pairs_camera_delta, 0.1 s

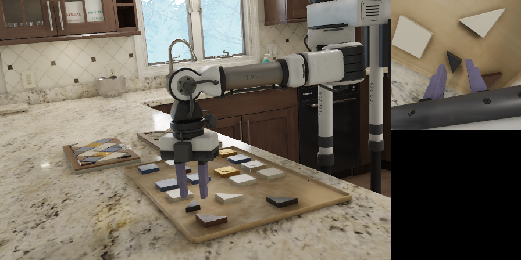R -3 128 862, 9 98 20, 93 -1 -37, 34. Base. Camera 348, -9 -97 -21

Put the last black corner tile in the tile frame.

position x=+1 y=+14 z=+3 rotation rx=+0.1 ry=+0.4 rz=+0.1
